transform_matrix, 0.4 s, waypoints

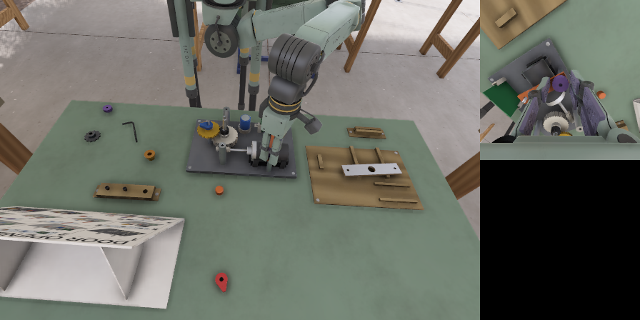R 657 78 941, 0 1 -100, 76 -65 0, 36. Base. Camera 1026 -79 1411, -59 12 -80, 14 99 4
matrix: 0.647 0.762 0.002 0.657 0.762 -0.647 0.007 0.078 0.007 -0.003 -1.000 0.941; gripper: 0.036
base: 0.000 0.000 0.000

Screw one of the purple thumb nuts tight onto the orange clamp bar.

matrix: -0.279 0.960 0.005 0.658 0.960 0.279 0.015 0.077 0.013 0.009 -1.000 0.941
